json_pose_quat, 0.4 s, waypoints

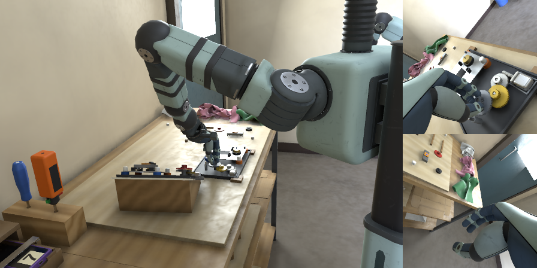R 374 -407 202, 0 0 -100, 100 1 0, 27, tips 12 19 104, 20 59 106, 5 59 106, -8 34 55. L 434 128 53, -8 -7 -99, -43 90 -3, 5, tips 13 -29 104, 21 -48 107, 5 -45 105, -8 -36 47. Base. Camera -397 737 527, 77 -53 -35, -58 -81 -6
{"right": {"position": [0.374, -0.407, 0.202], "rotation": [0.002, 0.702, 0.712, 0.002], "gripper": 0.027, "thumb": [0.012, 0.019, 0.104], "index": [0.020, 0.059, 0.106], "middle": [0.005, 0.059, 0.106], "ring": [-0.008, 0.034, 0.055]}, "left": {"position": [0.434, 0.128, 0.053], "rotation": [0.047, 0.220, -0.974, 0.025], "gripper": 0.005, "thumb": [0.013, -0.029, 0.104], "index": [0.021, -0.048, 0.107], "middle": [0.005, -0.045, 0.105], "ring": [-0.008, -0.036, 0.047]}, "base": [0.000, 0.000, 0.000]}

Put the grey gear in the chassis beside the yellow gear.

{"right": {"gripper": 0.018, "thumb": [0.013, 0.027, 0.103], "index": [0.020, 0.054, 0.104], "middle": [0.005, 0.054, 0.104], "ring": [-0.008, 0.034, 0.054]}, "left": {"gripper": 0.008, "thumb": [0.012, -0.027, 0.105], "index": [0.020, -0.050, 0.107], "middle": [0.005, -0.047, 0.105]}}
